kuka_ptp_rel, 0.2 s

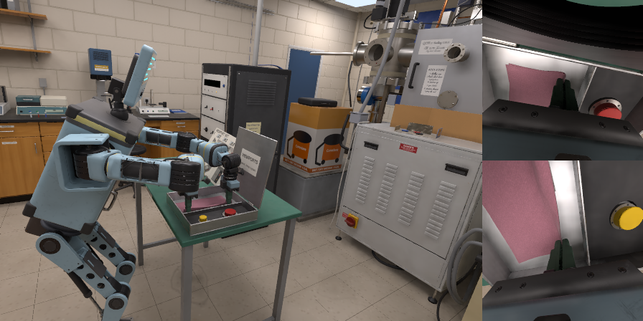R joints 118 30 -105 120 -95 77 -108, 393 -95 28, 1 0 -100, 31 -95 0, 2. L joints 109 -3 -90 51 -96 86 -109, 590 -31 29, 1 1 -100, 28 -96 -1, 2. Torso joints 418. Base. Camera 330 -1214 625, 24 92 -30, 97 -23 8

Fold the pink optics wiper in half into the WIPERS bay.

R: PTP_REL {A1 0.00, A2 0.33, A3 -0.03, A4 0.12, A5 -0.03, A6 -0.07, A7 -0.21}
R: GRIP(5.5)
L: PTP_REL {A1 -0.07, A2 -0.45, A3 -0.06, A4 -0.76, A5 -0.04, A6 -0.06, A7 -0.30}
L: GRIP(0.0)
